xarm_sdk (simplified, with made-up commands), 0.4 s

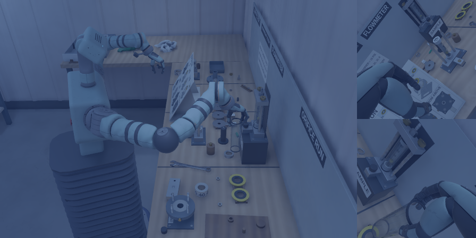R 590 -324 324, 0 -1 -100, 100 -3 0, 39, tips 13 12 105, 20 63 105, 5 65 105. L 402 283 317, 0 0 -100, -87 49 0, 17, tips 12 -19 104, 12 -59 105, 6 -37 62. Base. Camera 51 -1377 1148, 22 80 -56, 96 -29 -4
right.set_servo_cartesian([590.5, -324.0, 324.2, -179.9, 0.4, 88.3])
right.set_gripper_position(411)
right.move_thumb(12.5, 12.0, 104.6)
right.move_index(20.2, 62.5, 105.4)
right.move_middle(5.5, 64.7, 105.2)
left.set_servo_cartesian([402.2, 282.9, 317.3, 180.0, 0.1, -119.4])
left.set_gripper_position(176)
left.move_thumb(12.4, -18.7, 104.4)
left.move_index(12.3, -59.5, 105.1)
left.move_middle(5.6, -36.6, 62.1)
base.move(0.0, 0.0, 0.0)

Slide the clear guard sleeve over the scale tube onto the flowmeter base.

right.set_servo_cartesian([593.5, -246.4, 359.2, -179.8, 0.1, 96.9])
right.set_gripper_position(256)
right.move_thumb(12.9, 22.9, 103.4)
right.move_index(19.7, 57.7, 104.7)
right.move_middle(5.4, 59.6, 104.1)
left.set_servo_cartesian([402.7, 283.3, 317.2, 180.0, 0.0, -119.4])
left.set_gripper_position(175)
left.move_thumb(12.5, -18.8, 104.4)
left.move_index(12.2, -59.2, 105.1)
left.move_middle(5.5, -36.8, 61.7)
base.move(0.1, 0.1, 0.0)
